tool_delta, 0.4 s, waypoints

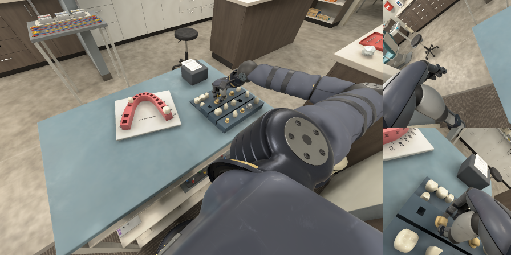R 127 510 575, 0 100 -1, -60 1 80, 6, tips 15 31 125, 16 59 126, 6 43 74, -10 40 66, -22 39 60. L -470 257 -9, 0 100 0, 78 0 -62, 96, tips 15 12 123, 21 -106 124, 4 -106 125, -13 -107 122, -28 -104 102. Base. Head -52 52. Camera 568, 0 79 62, 100 0 0

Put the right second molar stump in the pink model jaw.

R500500495500500500494t501515496i502487495m500500495r500500495l501501495 L500500500500500500500 B500500500
